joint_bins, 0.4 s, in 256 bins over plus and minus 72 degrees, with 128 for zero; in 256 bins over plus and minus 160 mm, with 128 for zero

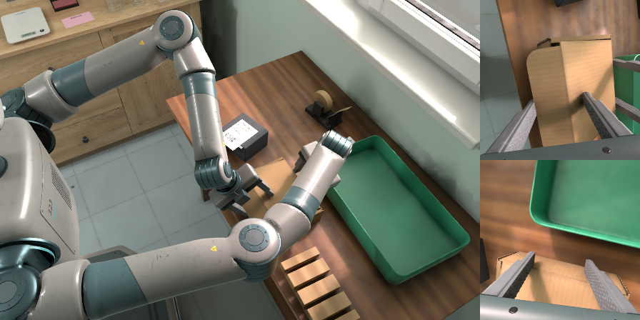R joints 88 8 -93 49 103 -79 -151, 768 -1 50, -4 26 -97, 18 -95 -26, 90. L joints 110 5 -117 110 74 -72 29, 600 -30 80, 47 9 -88, 87 16 47, 82. Torso joints 579. Camera 384 -560 1035, 18 57 -80, 95 -30 0

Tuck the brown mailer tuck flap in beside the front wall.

128 128 128 128 128 128 128 179 129 130 130 122 135 129 117 158 128
